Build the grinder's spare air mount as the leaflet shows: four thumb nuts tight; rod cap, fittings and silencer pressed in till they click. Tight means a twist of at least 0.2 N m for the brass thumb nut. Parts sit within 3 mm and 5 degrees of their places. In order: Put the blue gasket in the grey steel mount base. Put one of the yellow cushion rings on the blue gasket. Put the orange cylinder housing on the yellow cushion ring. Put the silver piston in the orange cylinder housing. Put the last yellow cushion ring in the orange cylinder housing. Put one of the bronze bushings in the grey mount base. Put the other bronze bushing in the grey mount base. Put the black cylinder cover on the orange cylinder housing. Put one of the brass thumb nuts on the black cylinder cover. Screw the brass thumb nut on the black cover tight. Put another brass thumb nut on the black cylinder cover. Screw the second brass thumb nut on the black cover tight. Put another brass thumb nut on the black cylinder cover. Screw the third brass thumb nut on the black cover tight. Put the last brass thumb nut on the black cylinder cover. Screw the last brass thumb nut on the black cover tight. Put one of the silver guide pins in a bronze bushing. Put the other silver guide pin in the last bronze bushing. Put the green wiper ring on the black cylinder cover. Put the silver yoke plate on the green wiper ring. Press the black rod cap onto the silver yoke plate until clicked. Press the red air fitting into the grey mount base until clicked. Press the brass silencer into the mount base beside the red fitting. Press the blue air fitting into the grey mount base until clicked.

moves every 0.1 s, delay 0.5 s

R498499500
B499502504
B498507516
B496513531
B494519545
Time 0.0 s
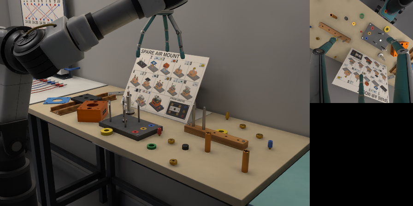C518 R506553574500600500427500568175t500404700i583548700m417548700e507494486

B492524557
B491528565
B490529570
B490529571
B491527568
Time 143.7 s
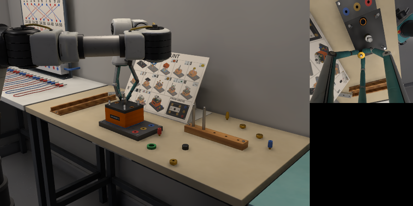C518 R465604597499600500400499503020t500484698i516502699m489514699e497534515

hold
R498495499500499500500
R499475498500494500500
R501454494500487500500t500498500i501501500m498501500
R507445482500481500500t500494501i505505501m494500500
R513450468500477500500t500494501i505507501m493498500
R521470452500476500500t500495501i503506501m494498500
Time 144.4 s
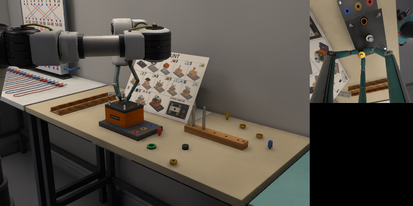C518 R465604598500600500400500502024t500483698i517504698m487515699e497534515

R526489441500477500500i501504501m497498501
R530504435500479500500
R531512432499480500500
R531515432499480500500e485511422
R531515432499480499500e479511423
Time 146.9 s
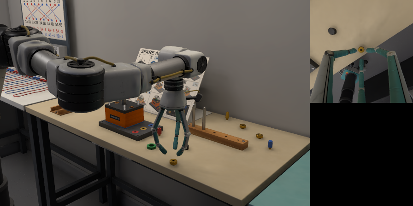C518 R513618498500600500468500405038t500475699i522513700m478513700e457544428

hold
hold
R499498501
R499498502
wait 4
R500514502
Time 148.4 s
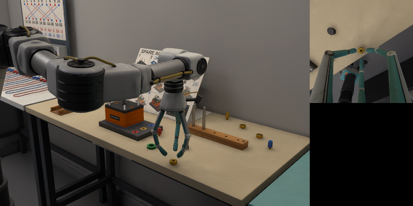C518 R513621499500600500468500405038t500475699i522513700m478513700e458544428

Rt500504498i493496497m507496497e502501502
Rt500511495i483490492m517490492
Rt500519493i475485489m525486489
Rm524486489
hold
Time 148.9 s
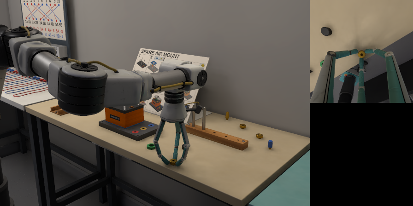C518 R513627499500600500469500405021t500484700i515509700m485509701e458546429

Ri477487490
Rm522485490
hold
R499495500
R497490502500497500500
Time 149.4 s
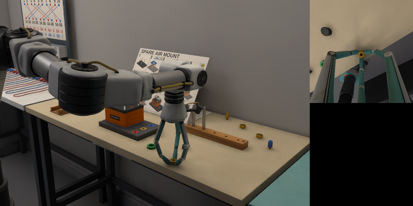C518 R513627499500600500468500405018t500484698i513508698m488508698e458546429

R490478514500484500500
R481468528500468500500e511493507
R473463542500456500500e519491514
R467464551500450500500e524494519
R464467555500449500500i478485490e529494525
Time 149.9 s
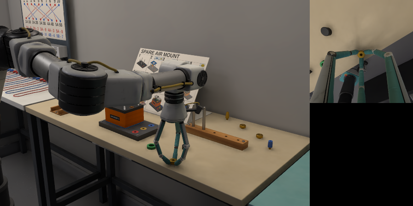C518 R513627499500600500469500405018t500484698i513508698m487507699e458546429

R463469557500449500500e532494529
R462470557500450500500e534494533
R462472557500451500500e536494539
R461472557500451500500e537496545
R461473558500451501500
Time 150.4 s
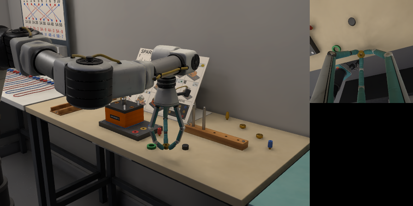C518 R505615512500600500515500401018t500484698i513508698m487507698e464543434

R461473558500450500500
R461474558500450500500
R461475558500449500500
R461477557500448501500
R464484554500447501500
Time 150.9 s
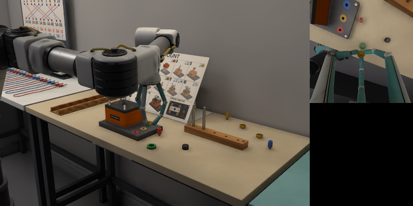C518 R490604535501600500574499433018t500484698i513507698m488507698e479540449

R467493547500449500500
R476501532500462500500
R486506517m522484490
R494507506
R498506501
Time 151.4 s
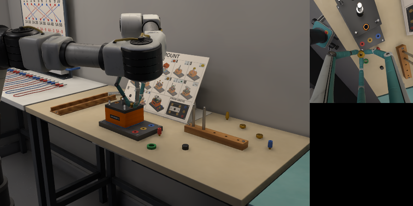C518 R476595558501600500600499497018t500484698i513507698m488507698e492536475

hold
R499501500
hold
hold
R498499499
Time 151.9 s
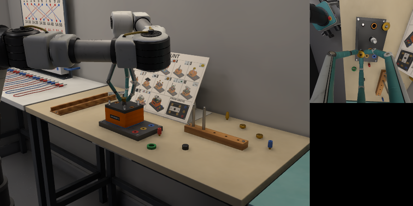C518 R469596568501600499593500536018t500484698i513507698m487507698e495535485

hold
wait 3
R498499498
hold
hold
hold
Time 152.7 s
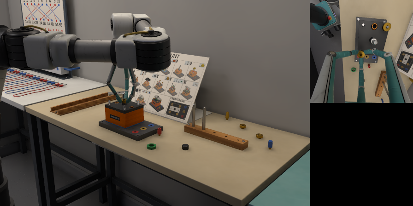C518 R469597568500600500593500537018t500484698i513507698m487507699e495535485

hold
R499501499
R499504499
R499507499
R499508499
R499510499
R499510499
R499508499
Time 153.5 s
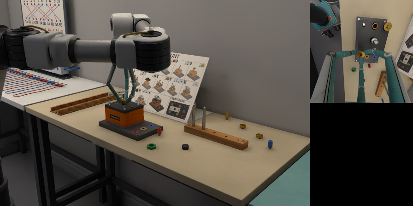C518 R469598568500600500593500537018t500484698i513507698m487507699e495535484

Ri479485490m521484489
R498501499
hold
hold
hold
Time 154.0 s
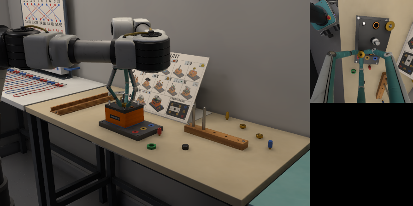C518 R469602568500600500593500537018t500484698i513507698m487507698e495536484

R498498499500521500500
R498498498500543500500
R498498498500560500500
R498498498500567500500
R499498499500570500500
R499498499500571500500i477486490m520483490
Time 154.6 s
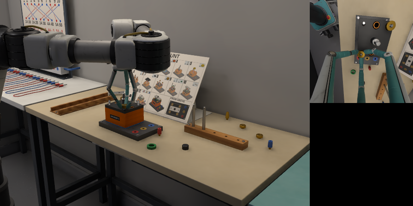C518 R469602568501600500593500536018t500484698i513507698m488507698e495536484

R498498499500571499500
R498498499500571499500e499503497
R498498499500571499500
R499498499500571500500
R499498499500571500500
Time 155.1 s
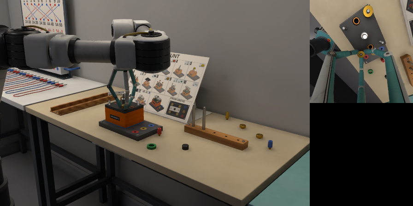C518 R469602568500600499590500457018t500483698i514506698m488507698e495536484

R499498499500571500500
R498499499500571500500
R498499499500571500500
R499498499500571500500
R499498499500571500500
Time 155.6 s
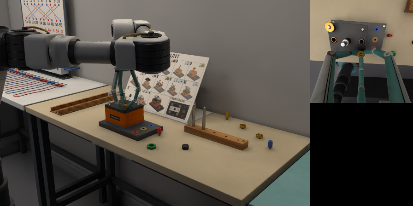C518 R469602568500600499516499401018t500483698i513506698m487506698e495536483

R499499499500571500500
R499499499500571500500i480486491
R499499499499571500500
R499499499499571500500
R499498499499571500500
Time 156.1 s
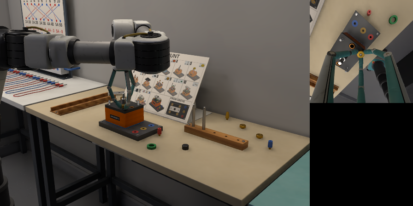C518 R468603568499600500428499430018t500483698i512507698m487506698e494536483

R499499499500571500500
R499499498500571500500
R499499498500567500500t500514495i485489493m516487492
R500498498499548500500t500505499i495496498m506496498
R500497497499522500500t500499500i501500500m499500500
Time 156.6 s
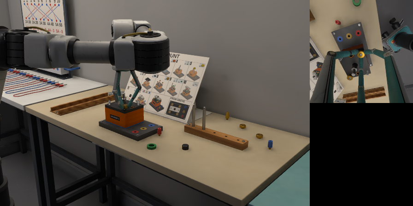C518 R468603568499600501402499519018t500483698i512507698m487506699e494536483

R500496498499487500500t500498500i501500500m499500500
R499495498499458500500t500497500i501500500m498499500
R499495498499439500500m499499500
R499496499500431500500t500501500
R498497499500428500500t500501500m501500499
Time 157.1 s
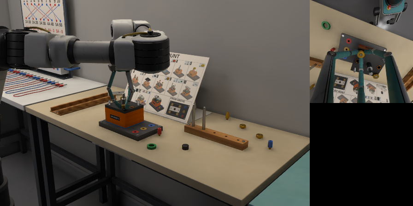C518 R469603568500600501449499586020t500483698i514508699m486508699e495536483

R498497499500427500500e500501498
R498497499500427500500
R498498500500426500500
R498498500501426500500
R498499500501426500500m502500500
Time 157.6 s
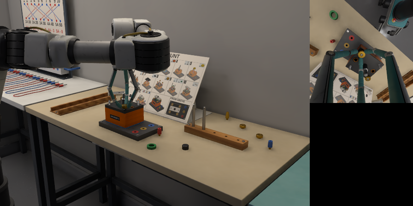C518 R469601568499600500409500542024t500481698i515509699m483508699e495536483

R499499499501427500500
R499499499500427500500
R499499499500427499500m499500500
R498498499500426499500t500501500
R498498499500426500500
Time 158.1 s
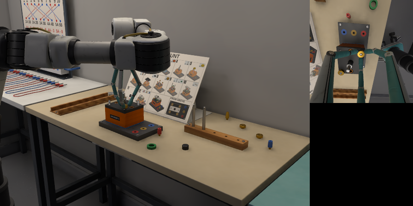C518 R469601568499600500416499446024t500481698i515508699m483508698e495536483

R498499499500426500500
R498499500500427500500
R499499500500427500500m501500500
R499499500500427500500e500499497
R499499499500426500500t500501499
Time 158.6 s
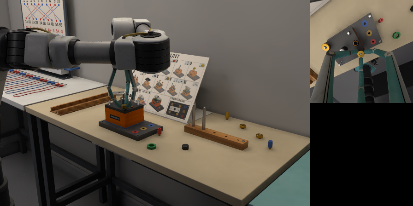C518 R469601568500600500500500400024t500481698i515508699m483508699e495536483

R499499499500426500500
R499500499500426500500
R498501500500426500500e500499497
R498501500500427500500e500499497
R498501499500427500500i499499499
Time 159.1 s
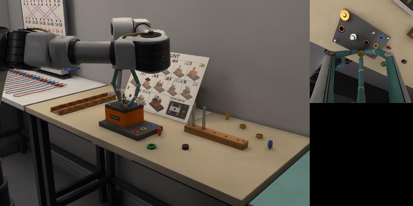C518 R469601568500600500584500446024t500481698i516509699m484508699e495536484

R499501499500430500500t500498502i501500500m501500501e500499497
R499501499500446500500t500504502m503499501
R499500499500466500500t500507502i501500501
Rt500505500m505498500e500500498
Rt500503498i496498499m505498498e499500499
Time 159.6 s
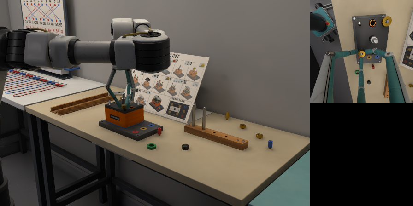C518 R469602568500600500591500542024t500482698i516509699m484508699e495536483

Rt500507496i488493496m512494495
Rt500513495i482490493m518490492
R498498500m519491492
Rm518491493
R498498500500504500500
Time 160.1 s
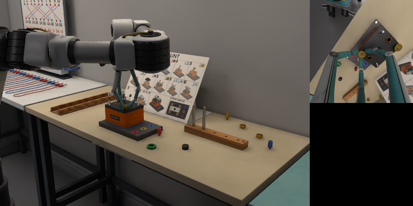C518 R469602567500600500553500585021t500485700i518510700m486507700e495536483

R498498500500522500500t500515495i481490493m521490492
R498498500500544500500t500517494i478488491m523489490
R498498500500561500500t500519493i476487490m525487489
R498498500500570500500
R498498500500573500500
R499498501500574500500i475487490
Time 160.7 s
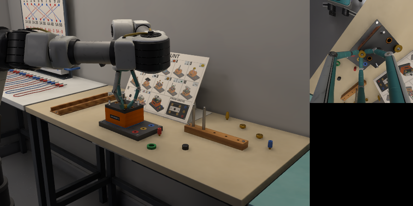C518 R469603568500600500554500584018t500486699i516509699m487506699e495536483

R499498500500575500500
R500498500500575499500
R500498500500575499500
R500498500500575499500
R500498499500575499500
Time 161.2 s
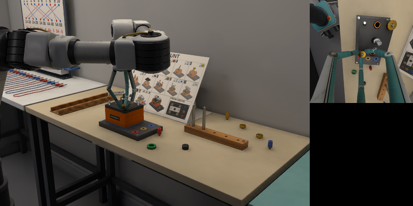C518 R468603567500600500599500516017t500486698i516508699m488506699e495536483

R501498499500575500500
R501498498500575500500
R501498498500575500500
R500498497500575499500i477487490m526489489
R500498497499575499500
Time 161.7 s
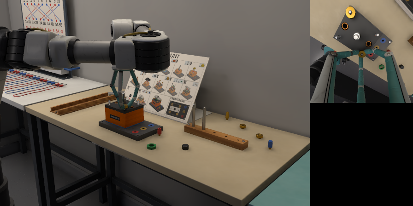C518 R468603568500600500566500425017t500486699i515508699m488505699e495536484

R500498497499575500500
R500498497499574500500
R500498496499574500500
R499498496499575500500
R499498496499575500500
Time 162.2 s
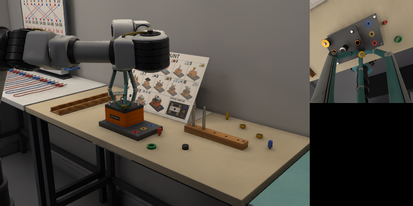C518 R468603568500600501471500404017t500486699i515508699m487505699e495535483

R498498496499575500500
R498498496499574500500
R497498496499574500500
R497498497499575500500
R497498497500571500500t500514495i482490493m521492492
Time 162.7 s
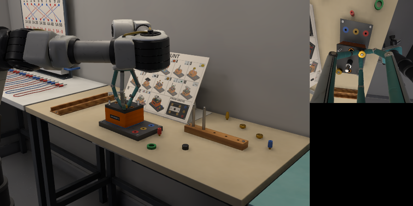C518 R469603569500600501403500474017t500486699i515509699m487505699e495535483

R497498497500550500500t500505499i494496498m507497498
R497497498500523500500t500499500i501500500m499500500
R497497498499487500500t500499500i501501500m499500500
R497496499499459500500t500498500i501501500m499500500
R497496499500440500500t500498500i502501500m499501500
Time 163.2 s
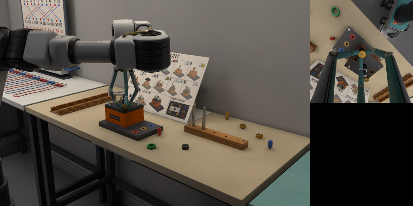C518 R469603568500600500427500569017t500486698i515509699m487505699e495535483

R498496499500431500500t500497500i503501500m499502499
R498496499500428500500i501500500m500503499
R499497499500427500500m500501499
R499498500500427500500
R499498500500426500500
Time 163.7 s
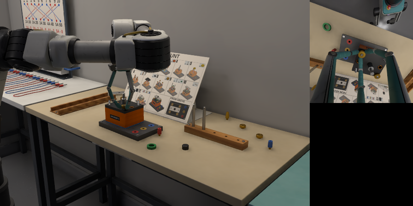C518 R469602568500600500431500573023t500484699i516510699m483506700e495535483

R498498499500426500500
R498498499500426500500t500499500m499501500
R498499499500427500500t500498500m499502500
R498499500501427500500
R499499500501427500500i501500500
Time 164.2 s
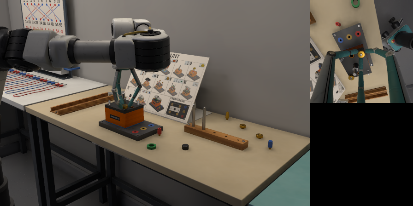C518 R469601568500600500401500484027t500481699i518510699m482508699e495535483

R499498500501426500500t500499500m500501500
R499498499500426500500m500501501
R499499499500426500500
R499499499500427500500i500501500
R498499500500427500500
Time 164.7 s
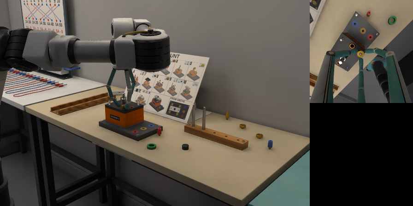C518 R469601568500600500461500408029t500479699i518510699m481510699e495535483

R498498500500427500500
R498499500500426500500
R499499500501426500500
R499500499501426500500
R499501499500426500500
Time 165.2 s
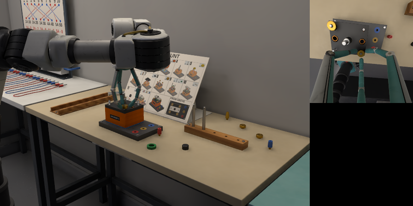C518 R469601568500600500556500417031t500478699i519511699m481511700e495535483

R498501499500427500500
R498502500500427500500
R498501500500430500500t500502501i498499501m503498500
R499500499500447500500t500507501i494496501m505497500
R499499500500466500500t500510500i496497500
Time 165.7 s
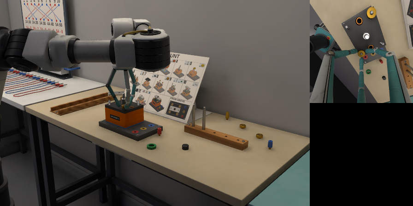C518 R469602568500600500600500503031t500478699i519511699m481511700e494534483

Rt500506500i499499500m505497500
R499499499t500501499i500499499m501499500
Rt500509497i488492496m510494496
Rt500515494i480488492m518490492
Ri482490493m516491493e499503499
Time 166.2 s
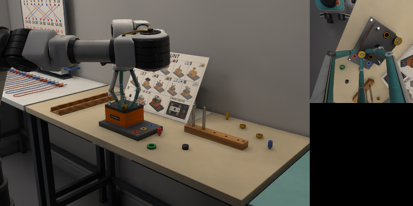C518 R469603568500600500560500580023t500483700i516510700m485509700e494534483

Rt500516494i480489492m518490492
Rt500517494i477487491m521488491
Rt500519493i475486489m524487489
Rt500521492i473485488m526485488
hold
